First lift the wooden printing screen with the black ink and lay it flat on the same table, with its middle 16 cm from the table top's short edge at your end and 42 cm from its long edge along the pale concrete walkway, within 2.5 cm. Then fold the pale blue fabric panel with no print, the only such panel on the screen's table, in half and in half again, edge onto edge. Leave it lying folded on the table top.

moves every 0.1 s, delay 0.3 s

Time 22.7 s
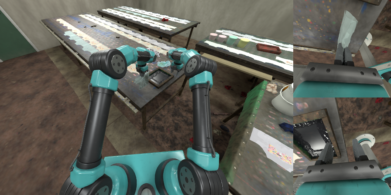C551 R566648445500600500570500429055 L490637419500600500571500430002

L501500499
hold
hold
hold
hold
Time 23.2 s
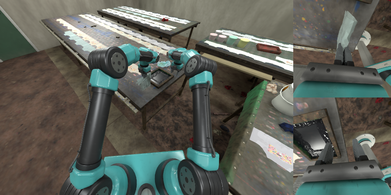C551 R566648445500600500570500429055 L493636416500600499571499430002

hold
L498502502
L495506505
L490511510
L487515513
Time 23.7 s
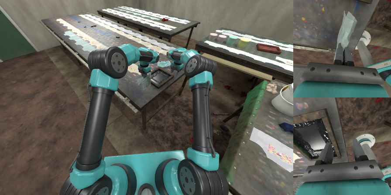C551 R566648445500600500570500429055 L493636416500600499571499430002

L484518516
L482520518
L482521519
L482521518
L482521518
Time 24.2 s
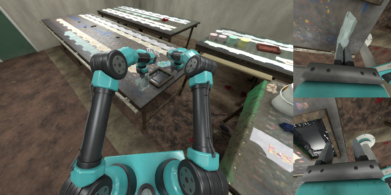C551 R566648445500600500570501429055 L486643423500600499571499430002

L481521519
L482520518
L482521518
L484519517
L485517515
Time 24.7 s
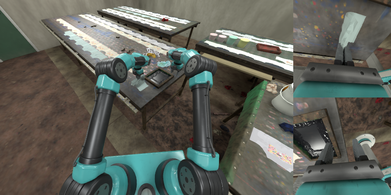C551 R566648445500600500570501429055 L476655433500600499571499430002

L489512511
L493508507
L497503503
hold
hold
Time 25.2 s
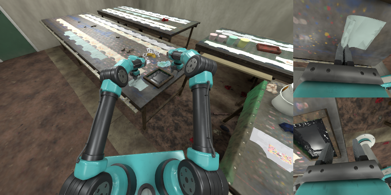C551 R566648445500600500570500429055 L469663441500600499571499430002

hold
hold
L502500498502500502500
L505500495504500504500
L509500491507500507500
L512500488509500510500
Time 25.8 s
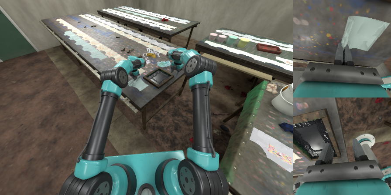C551 R566648445500600500570500429055 L468664441499600500571501430002

L515500486511500512500
L516500484513500512500
L516501484513500512500
L517503484513501512500
L517505484513501513500
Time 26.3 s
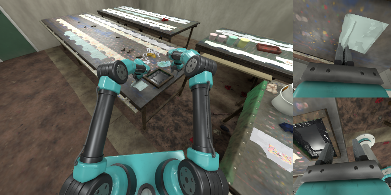C551 R566648445500600500570500429055 L475664434481596518569526432002

L516506484513500513500
L515509485513500512500
L514512486513500512500
L512514489512500511500
L509515491511500510500
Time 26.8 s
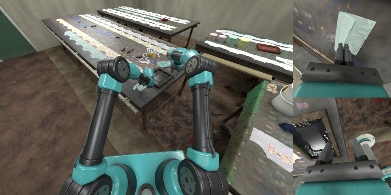C551 R566648445500600500570500429055 L484667425459582539558557442002

L506512493508500508500
L504509496505500505500
L502504498503500502500
hold
hold
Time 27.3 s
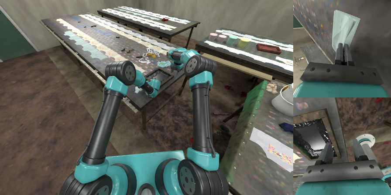C551 R566648445500600500570500429055 L488674420447567552547574453002

hold
L500500501500500500518
hold
hold
hold
hold
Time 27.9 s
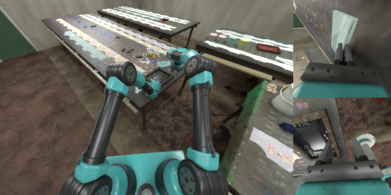C551 R566648445500600500570500429055 L489674420447566553547575454012

hold
L500499499
L503496497
L506491493
L511483488499500500500
L512476483498500499500
